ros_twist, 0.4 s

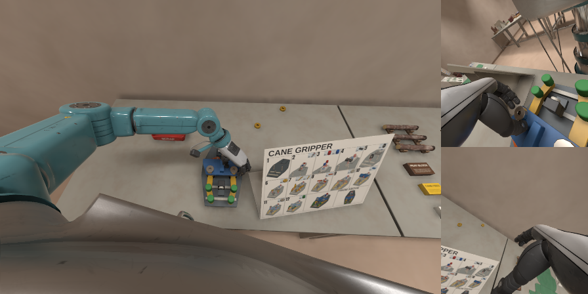R 426 -362 1298, 0 0 -100, 100 0 0, 96, tips 15 -12 123, 21 106 124, 4 106 125. L 372 38 878, 1 1 -100, 17 99 1, 36, tips 15 -21 125, 24 -72 126, 6 -72 125. Base. Head 15 57. Camera 111 18 1427, 52 14 -84, 26 -97 0

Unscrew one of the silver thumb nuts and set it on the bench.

right_twist: {linear: {x: 0.000, y: 0.000, z: 0.000}, angular: {x: 0.00, y: 0.00, z: 0.00}}
right_gripper: {position: 0.096}
right_thumb: {thumb_x: 0.000, thumb_y: 0.000, thumb_z: 0.000}
right_index: {index_x: 0.000, index_y: 0.000, index_z: 0.000}
right_middle: {middle_x: 0.000, middle_y: 0.000, middle_z: 0.000}
left_twist: {linear: {x: 0.002, y: 0.000, z: -0.004}, angular: {x: 0.00, y: 0.01, z: -2.07}}
left_gripper: {position: 0.036}
left_thumb: {thumb_x: 0.000, thumb_y: 0.000, thumb_z: 0.000}
left_index: {index_x: 0.000, index_y: 0.000, index_z: 0.000}
left_middle: {middle_x: 0.000, middle_y: 0.000, middle_z: 0.000}
cmd_vel: {linear: {x: 0.000, y: 0.000}, angular: {z: 0.000}}
head: {pan: 0.00, tilt: 0.00}
